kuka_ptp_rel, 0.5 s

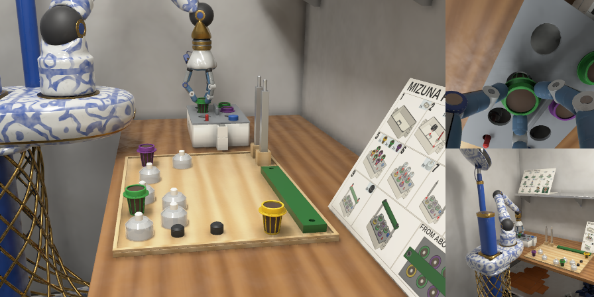R joints -67 42 -52 115 47 47 -10, 436 183 124, 0 0 -100, 100 -5 0, 35, tips 0 -23 146, 23 14 147, -23 13 147. Torso joints 585. Base. Camera 278 -1319 394, 14 95 -28, 99 -15 0

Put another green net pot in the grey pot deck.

PTP_REL {A1 2.03, A2 2.34, A3 3.25, A4 0.50, A5 2.96, A6 -3.32, A7 -1.59}
GRIP(20.3)
SET_index({index_x -1.0, index_y 1.3, index_z -0.9})
